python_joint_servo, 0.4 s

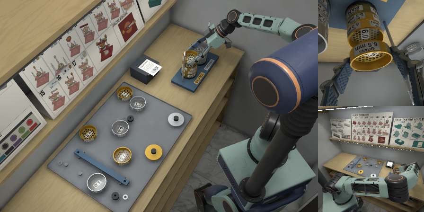R joints 51 71 63 80 -23 50 -74, 651 5 158, 20 61 -76, -95 32 1, 79. Torso joints 386. Base. Camera -323 571 1252, 55 -22 -81, -37 -93 0
arm.servo_j([0.884, 1.236, 1.100, 1.388, -0.394, 0.875, -1.289])
arm.gripper.move(0.079)
torso.move(0.386)
base.move(0.000, 0.000, 0.000)

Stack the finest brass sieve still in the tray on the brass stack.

arm.servo_j([0.881, 1.245, 1.095, 1.385, -0.397, 0.868, -1.293])
arm.gripper.move(0.071)
